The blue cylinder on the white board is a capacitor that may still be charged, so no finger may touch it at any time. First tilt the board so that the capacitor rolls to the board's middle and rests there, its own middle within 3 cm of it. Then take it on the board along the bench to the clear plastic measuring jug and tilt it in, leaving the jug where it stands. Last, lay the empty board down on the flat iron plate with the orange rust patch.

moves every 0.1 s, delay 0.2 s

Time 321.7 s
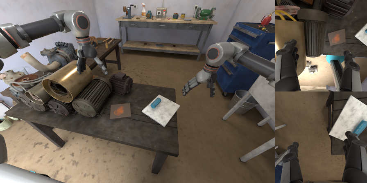C541 R586601360500600500402500522126t500425645i523574647m500574647r477574647e626552288 L438576378500600500598500478126t500576645i523426647m500426647r477426647e382530318

hold
L500497500
L500492500
L500486500
L500481500
L500478500
L500477500
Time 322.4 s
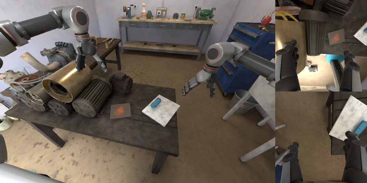C541 R586601360500600500402500522126t500425645i523574647m500574647r477574647e626552288 L438570378500600500598500478126t500576645i523426647m500426647r477426647e383528318

L500481500
L500486500
L501491500
hold
hold
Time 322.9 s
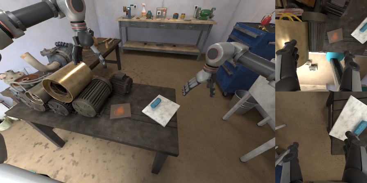C541 R586601360500600500402500522126t500425645i523574647m500574647r477574647e626552288 L438561378500600500598500478126t500576645i523426647m500426647r477426647e384525318

hold
B500498506
B500494521
B500489539
B500486549
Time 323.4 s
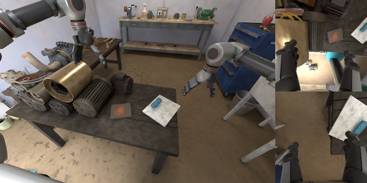C541 R586601360500600500402500522126t500425645i523574647m500574647r477574647e627552287 L438561378500600500598500478126t500576645i523426647m500426647r477426647e385524319

B499486548
B498489537
B499494519
hold
hold
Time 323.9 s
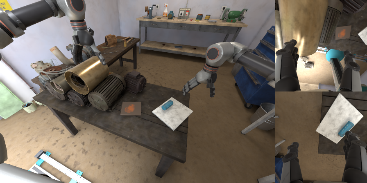C541 R586601360500600500402500522126t500425645i523574647m500574647r477574647e627552288 L438561378500600500598500478126t500576645i523426647m500426647r477426647e385525319

hold
hold
hold
L500500500
hold
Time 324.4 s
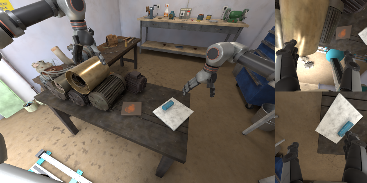C541 R586601360500600500402500522126t500425645i523574647m500574647r477574647e626552288 L438561378500600500598500478126t500576645i523426647m500426647r477426647e385525318

hold
R500500501500497500500 L505500497500497500500
R501501503500493500500 L512500495500494500500
R501503505500488500500 L521500492500490500500
R501504506500484500500 L527501489500486500500
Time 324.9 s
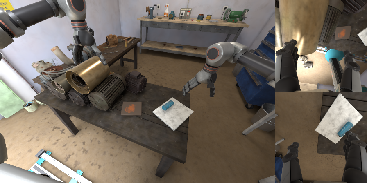C541 R586601361500600500402500519126t500425645i523574647m500574647r477574647e626552289 L439561377500600500598500481126t500576645i523426647m500426647r477426647e385524318

R501505508500479500500 L534502486500482500500
R502506510500476500500 L541503484500479500500
R502506511500475500500 L543504483499477500500
R502506511500474500500 L543504483499477500500e521491508
R501507511501474500500 L542505483500477500500e522490507
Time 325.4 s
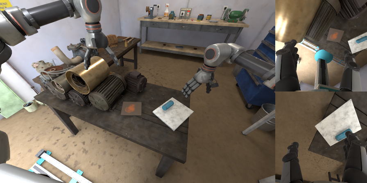C541 R587604365500600499402500482126t500425645i523574647m500574647r477574647e624553291 L457562370499600500599501514126t500576645i523426647m500426647r477426647e391522321

R502507510501474500500 L541507483500477499500e522492507
R503507510500474500500 L540509483500477499500
R502507511500474500500 L539510483500477500500
R501508511500474500500 L538511484499477500500
R501508511501474500500 L538513485499477499500
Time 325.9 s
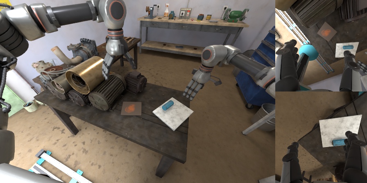C541 R588608371499600499423499437126t500425645i523574647m500574647r477574647e619554294 L480566360499600500584500555126t500576645i523426647m500426647r477426647e404518326

R502508510501474500500 L537514485500477499500
R502508510500474500500 L535516486500477500500
R501508510500474500500 L533518486500477500500
R502509509501474500500 L532519487500477499500e526498504
R501509509501474500500 L531521488500477499500
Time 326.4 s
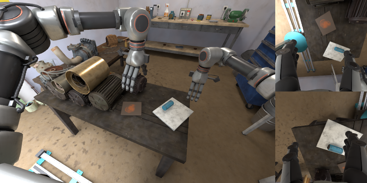C541 R589612377499600499463499407126t500425645i523574647m500574647r477574647e614556298 L501574352499600499552501585126t500576645i523426647m500426647r477426647e420517330

R502509509500474499500 L529522488500477500500
R502509509500474499500 L527525489500477500500
R501509508500474500500 L525527490500477499500
R501510507500474500500 L523529490500478499500
R501510507501474500500 L521530491500478499500
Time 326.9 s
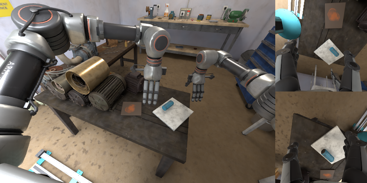C541 R590617382500600499512499401126t500425645i523574647m500574647r477574647e608558301 L517587346499600500510501599126t500576645i523426647m500426647r477426647e435517332

R501511507501474500500 L519532492500477499500
R501511506500474500500 L517535493500477500500
R501511506500474500500 L515537494500477500500
R500511505500476500500 L513539495500479499500
R501511504500484499500 L509540496500486499500e515516502
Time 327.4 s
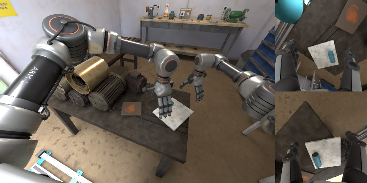C541 R590623385500600499558499419126t500425645i523574647m500574647r477574647e602561303 L528605341500600499467501594126t500576645i523426647m500426647r477426647e447523334

R501511503501492499500 L506540497500493499500
R500509502501497500500 L504534498500497500500
R501507502 L502527499
R500505501 L501519500
L500511500
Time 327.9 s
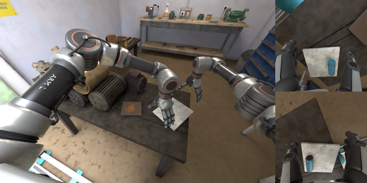C541 R590628387501600499574499433126t500425645i523574647m500574647r477574647e599563305 L532625339500600499449501586126t500576645i523426647m500426647r477426647e455533335

R500501500
L500501500
R500500500
hold
hold
R499503497 L499503498
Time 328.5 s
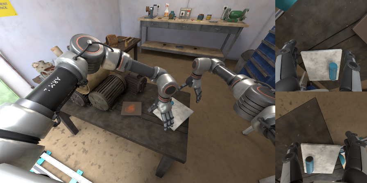C541 R591630387501600500574499433126t500425645i523574647m500574647r477574647e598564305 L532629340500600499450501586126t500576645i523426647m500426647r477426647e457536336

R497507495 L499507496
R497513494 L500514495
R496519493499499500500 L502519496
R496522494 L503522499
R496521496 L503521501
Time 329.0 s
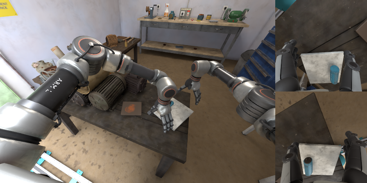C541 R589634385501600500574499433126t500425645i523574647m500574647r477574647e600566304 L532634338500600499450501586126t500576645i523426647m500426647r477426647e457538336

R496517497 L503517502
R496513497 L503513503
R497508497 L503508503
R497504497 L503504503
R497501497 L504501503
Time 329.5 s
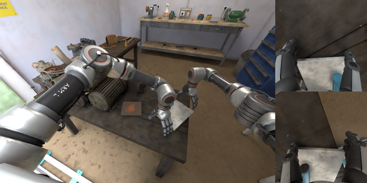C541 R587643383501600499575498434126t500425645i523574647m500574647r477574647e601571303 L534644339500600499450501586126t500576645i523426647m500426647r477426647e461545336

R496500497 L504500503
R496500497 L504500503
R496500497 L504500503
R496500497 L504500503
R495500497 L504500503500500499500
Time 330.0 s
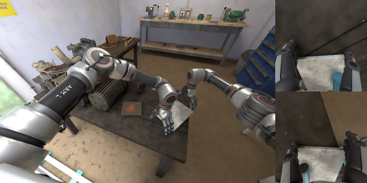C541 R586644381501600499574499433126t500425645i523574647m500574647r477574647e602571302 L536644340500600499449501586126t500576645i523426647m500426647r477426647e462546336

hold
hold
Rt500498499
hold
hold
